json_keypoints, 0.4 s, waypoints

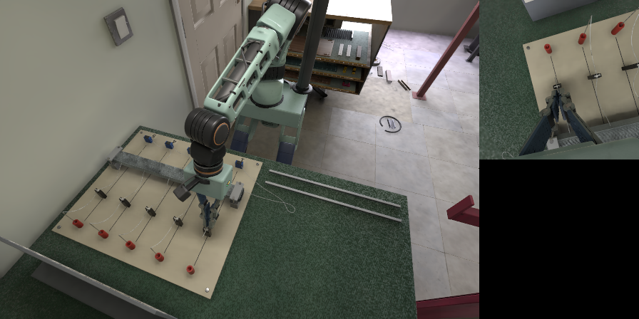R 660 22 58, 26 0 -97, 0 -100 0, 3. Base. Camera 873 201 644, -58 -23 -78, -35 94 -2
{"arm": {"points": [629.2, 22.3, 174.2, 659.8, 34.0, 58.2, 659.8, 10.8, 58.1]}, "base": [0.0, 0.0, 0.000]}

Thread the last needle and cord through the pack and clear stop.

{"arm": {"points": [625.2, 22.3, 172.6, 657.8, 39.0, 57.2, 657.9, 6.0, 57.1]}, "base": [-0.1, 0.1, 0.000]}
